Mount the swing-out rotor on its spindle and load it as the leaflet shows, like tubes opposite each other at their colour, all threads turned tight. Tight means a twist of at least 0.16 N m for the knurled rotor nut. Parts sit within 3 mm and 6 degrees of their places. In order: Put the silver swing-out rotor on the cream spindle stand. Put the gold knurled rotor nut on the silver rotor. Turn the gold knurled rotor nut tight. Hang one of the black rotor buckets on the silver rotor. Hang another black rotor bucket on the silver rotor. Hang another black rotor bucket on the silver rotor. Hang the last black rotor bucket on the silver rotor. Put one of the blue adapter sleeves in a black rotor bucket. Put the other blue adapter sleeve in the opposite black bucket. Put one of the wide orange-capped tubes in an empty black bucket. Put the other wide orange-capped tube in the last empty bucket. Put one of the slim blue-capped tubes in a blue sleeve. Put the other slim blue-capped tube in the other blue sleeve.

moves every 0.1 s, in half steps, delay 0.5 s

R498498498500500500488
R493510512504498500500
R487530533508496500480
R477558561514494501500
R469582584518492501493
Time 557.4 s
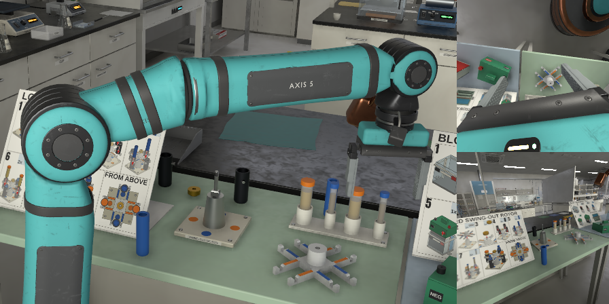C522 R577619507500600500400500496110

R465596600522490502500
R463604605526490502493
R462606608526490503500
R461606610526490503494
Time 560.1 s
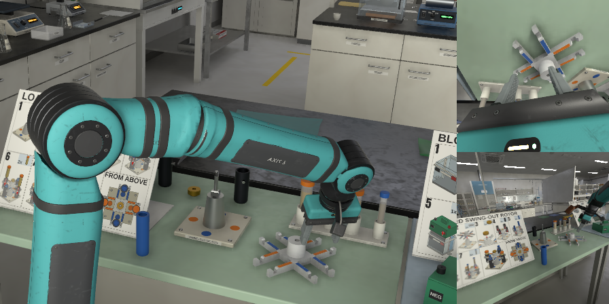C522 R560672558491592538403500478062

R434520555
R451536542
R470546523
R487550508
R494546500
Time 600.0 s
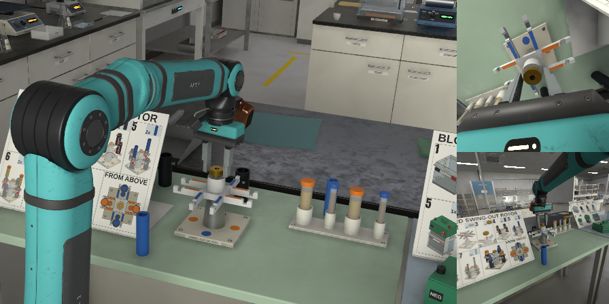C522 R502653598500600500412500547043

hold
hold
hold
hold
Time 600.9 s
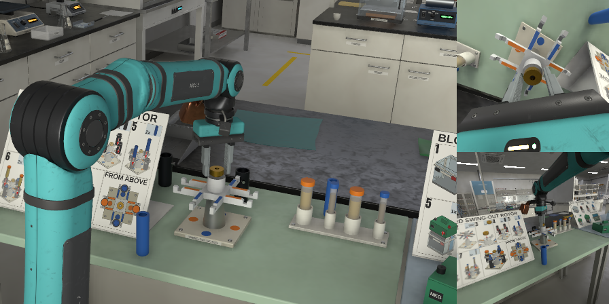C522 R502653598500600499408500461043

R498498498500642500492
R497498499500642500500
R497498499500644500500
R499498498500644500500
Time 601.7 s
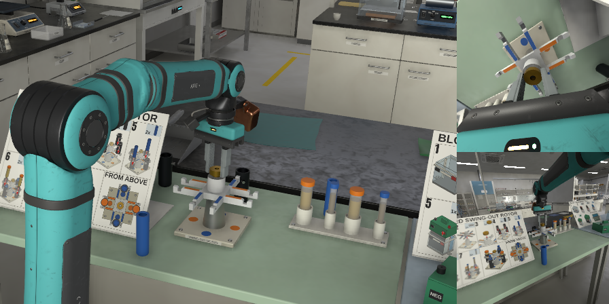C522 R502653598499600500424500565033

R498498498500644500500
R497498499500644500500
R499498498500644500500
R499498498500642500500
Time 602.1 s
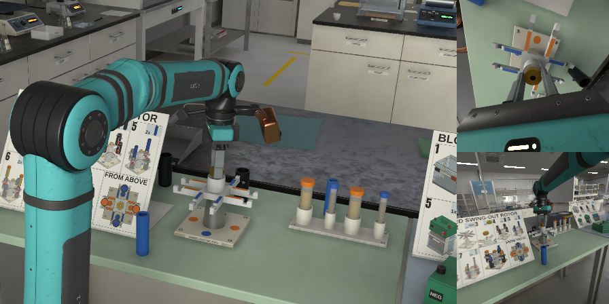C522 R502653598499600500482500598032

R498498499500636500500
R498498499500606500500
R498498499500564500511
R498498498500494500500
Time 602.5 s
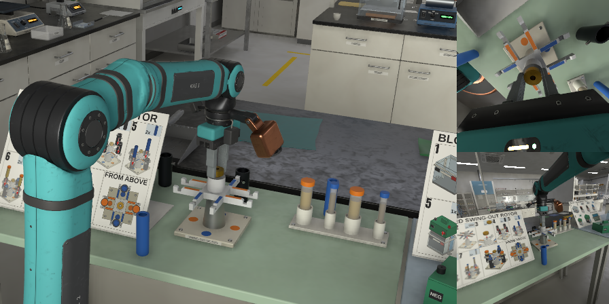C522 R502654598500600501556500583033

R498496498500430500500
R498496498500386500500
R498496498500366500500
R499498497500360500500
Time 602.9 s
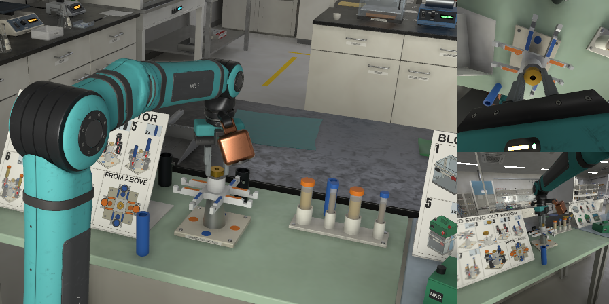C522 R502654598500600500599500515033

R499498497500358500500
R497498497500358500500
R499496498500356500500
R497496499502356499500
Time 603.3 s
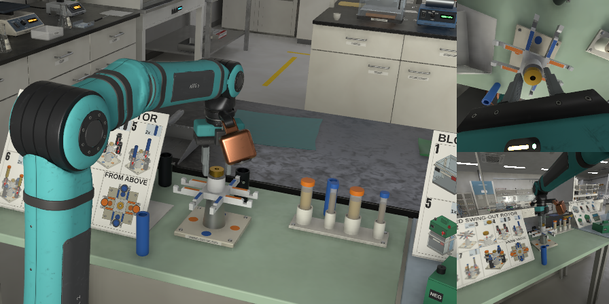C522 R502654598500600500597500524044

R498496499502356499500
R498498498502358500500
R498498498502358500500
R499498497500358500500
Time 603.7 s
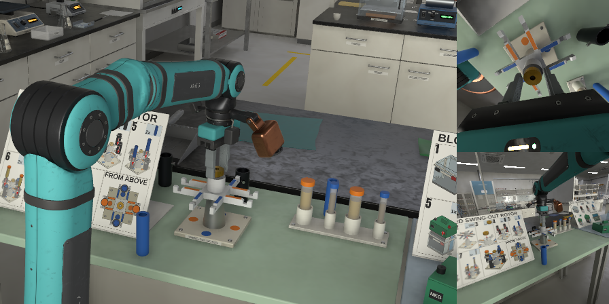C522 R502654598499600500546500589044

R499496497500358500500
R498496496500358500500
R497496497501356502500
R498498496501356502500
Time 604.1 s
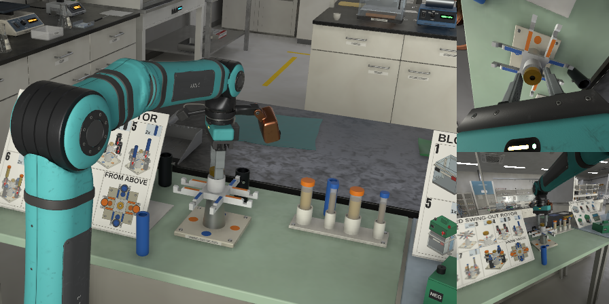C522 R502654598500600500470500595044

R499498498501362502500
R500498498500394500500
R498498500500436500483
R498498500500502500500
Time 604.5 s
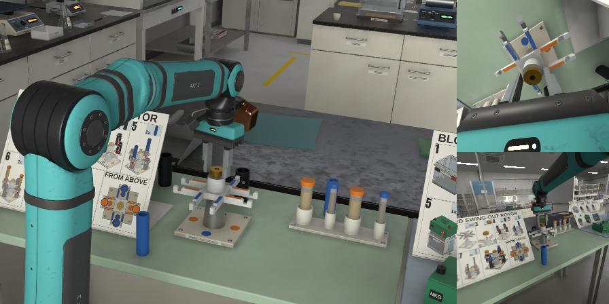C522 R502654598500600499412500547044

R498498499500558500500
R499498497500596500500
R499498498500614500500
R498498498502620500492
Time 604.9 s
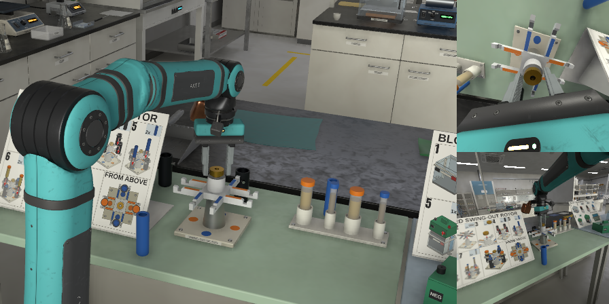C522 R502654598500600499403500476044

R498498498502622500500
R498498498500618500500
R497498499500612500500
R497498499500600500500
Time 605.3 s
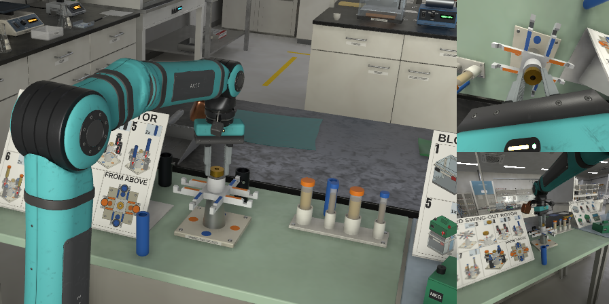C522 R502654598500600499401500489033

R499498498500584500500
R499498499500566500500
R498498499500548500500
R498498499500530500500
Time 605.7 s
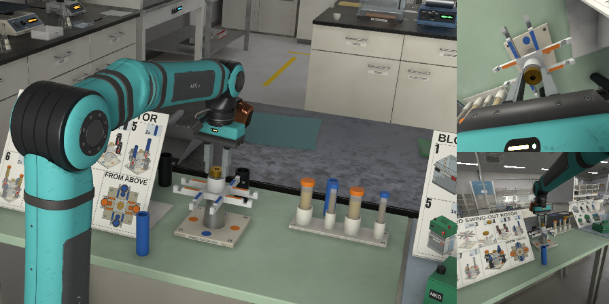C522 R502654598500600500411500545033

hold
hold
hold
hold
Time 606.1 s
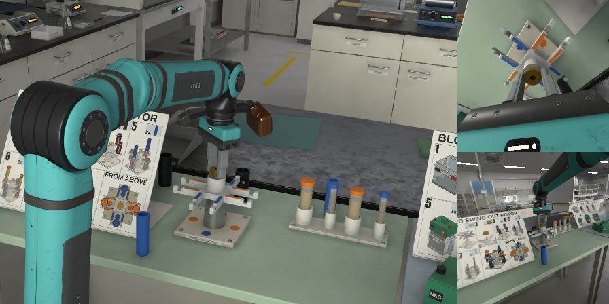C522 R502654598499600500449500586033

hold
R498498499500514500500
R498498499500526500500
R498498499500538500500
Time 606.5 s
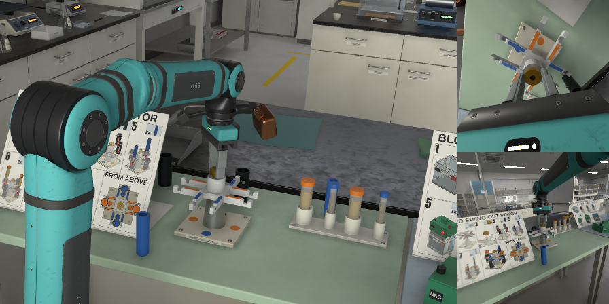C522 R502654598499600500461500592033

R498498499500540500500
R498498499500532500500
hold
hold
hold
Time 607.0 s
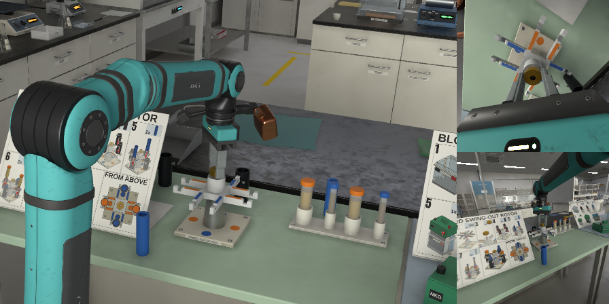C522 R502654598499600500464500593033

hold
hold
R498496498500510500500
R498496498500518500500
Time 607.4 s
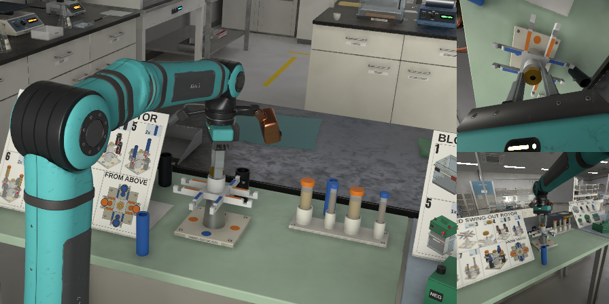C522 R502654598499600500482500598033

R498496498500518500500
hold
hold
hold
hold
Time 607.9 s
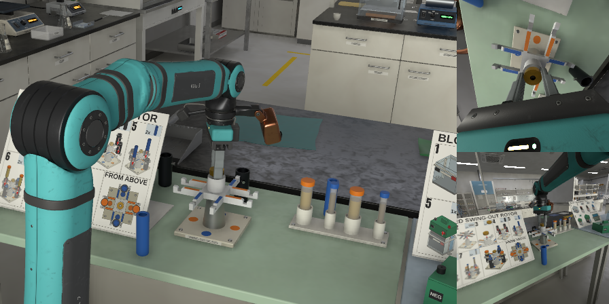C522 R502654598499600500485500599033

R498496498500502498517
hold
hold
hold
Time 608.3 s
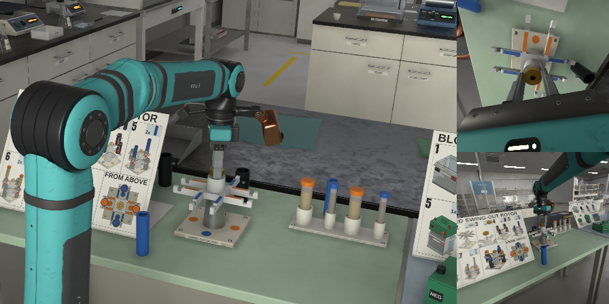C522 R502654598499600500492500600033

hold
R498496500
R498490500
R498478500500496500500
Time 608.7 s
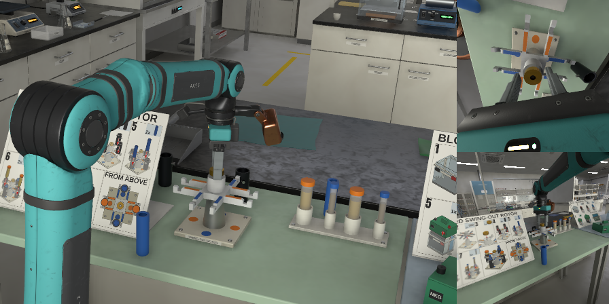C522 R502654598500600500492500600050

R500464500500490498500
R504458504502478494500
R507460511503466490503
R510468517504458486500
R514476527504454487500
R517484533505452487500
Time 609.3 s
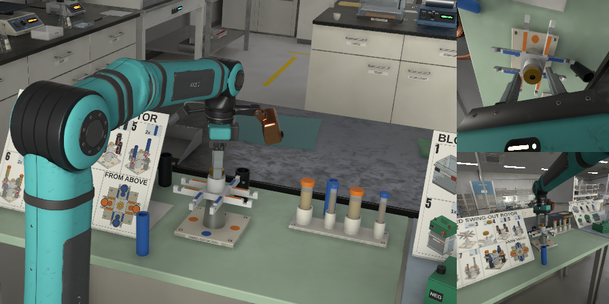C522 R502653598500600500493500600050

R520490536505450485500
R522496541508450486500
R521500544509452486503
R523504548510452487500
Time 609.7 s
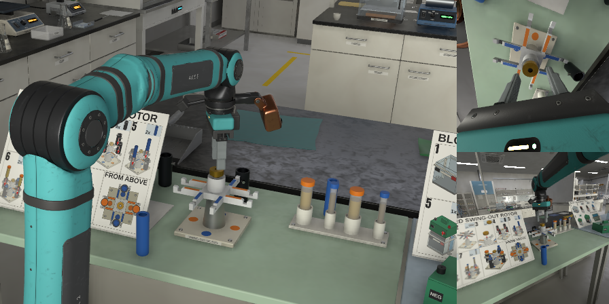C522 R503647599504600501478500597053

R524508550509452487500
R523512551510450487500
R525514553511452488500
R524516552513452491500
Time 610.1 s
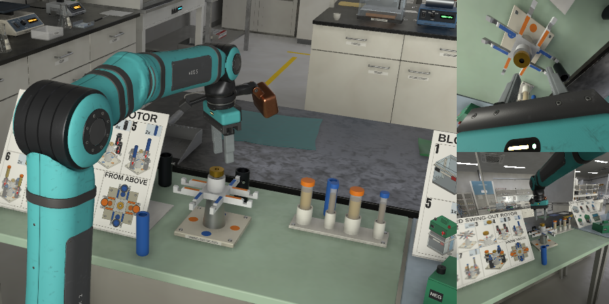C522 R506645605511599506453500588053

R524516552514452492503
R521518551513452494500
R520518549512454493500
R517520547513454494500
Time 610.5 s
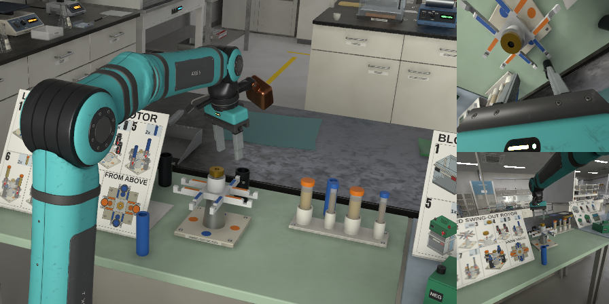C522 R510647613515598514431500573056

R517522545515456494500
R514524542515456495500
R514528538514458496500
R510530533514458497500
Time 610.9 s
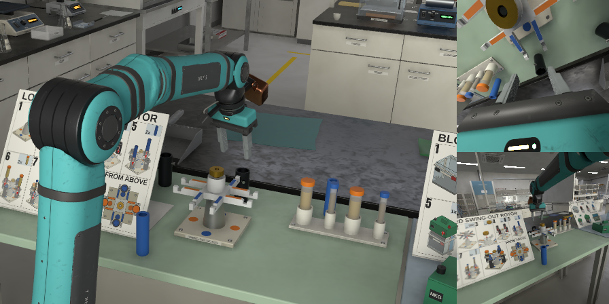C522 R514650622514596524415500552059

R508532529512460498500
R506534522512464499500
R502534516510470500500
R502524508508480500500
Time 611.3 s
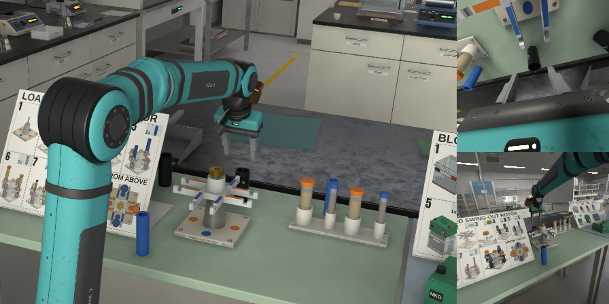C522 R517653629510594533404500530059

hold
hold
hold
hold
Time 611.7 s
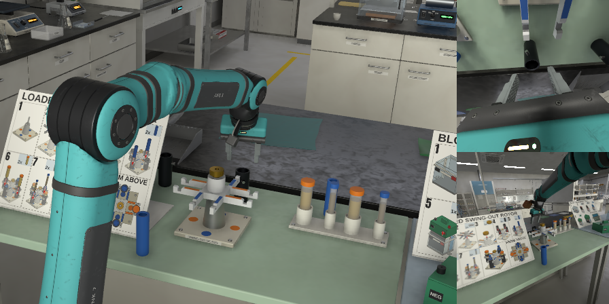C522 R519659634503591540400500508059

hold
R497512504
R497528510
R498540512
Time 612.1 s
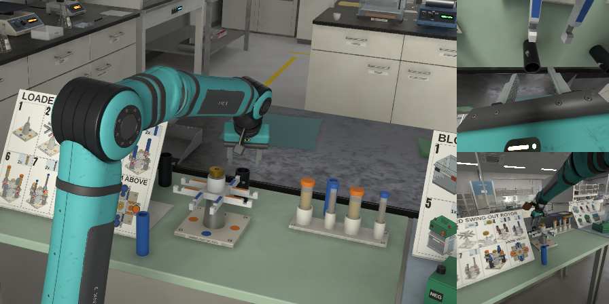C522 R519662636499590544400500499059

R499542510
R497530506
hold
hold
R498500498500500500471
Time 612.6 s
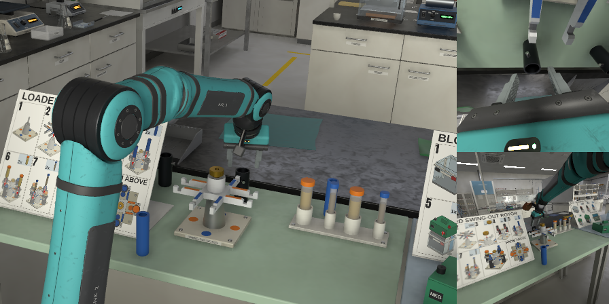C522 R519664636499590544400500499059

hold
hold
hold
hold
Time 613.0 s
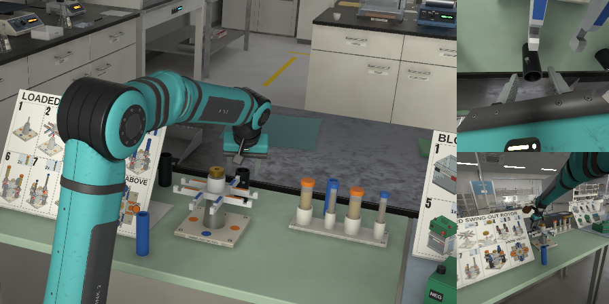C522 R519670638499590544400500499059

hold
R500472498500502498490
R503446492500506498500
R514416472500512498500
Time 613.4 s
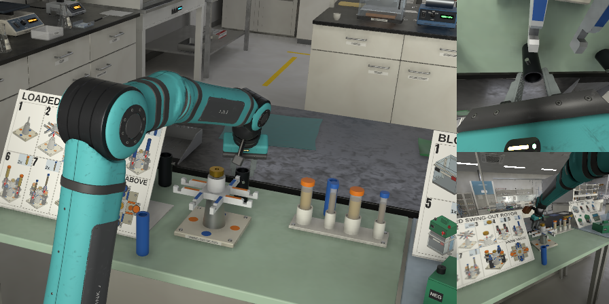C522 R519670638499590544400500499037

R529402449500520500500
R545404423500524500500
R553412404500526500500
R548420391500526500500
R534424383500526498500
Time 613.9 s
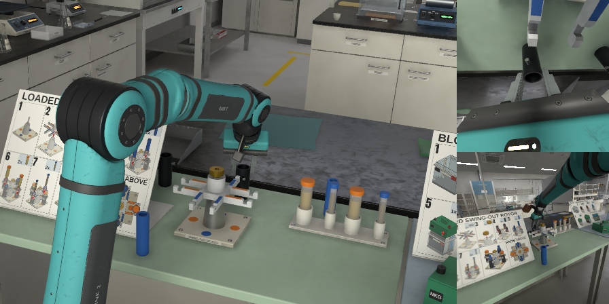C522 R519666637500590543400500501037

R510426378500526498500
R488430374500526498500
R468440376500528500500
R456456382500528500500
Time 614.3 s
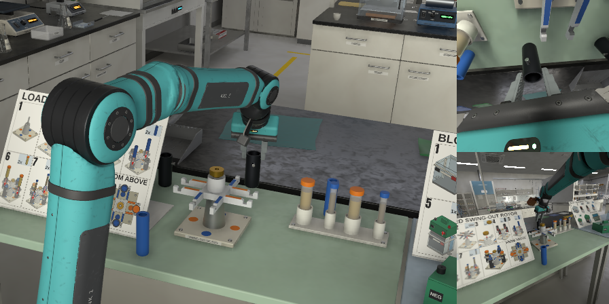C522 R526652626505590543401500513037

R461488405498524500500
R470518432498520500500
R483526463
R491518482
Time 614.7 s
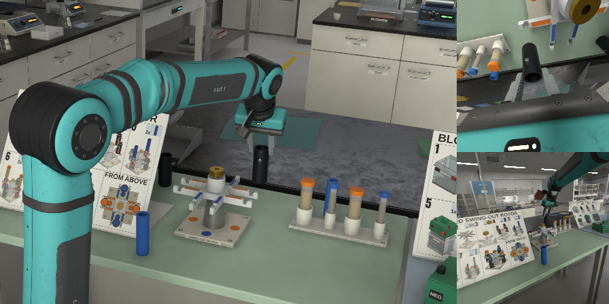C522 R529642610511590543403500525037

hold
hold
hold
hold
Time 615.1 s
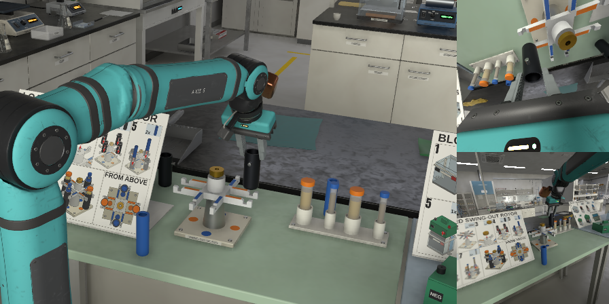C522 R523640593517590540408500539037

R498508499
R498522499502500499500
R498538499
R499552496
R499558496
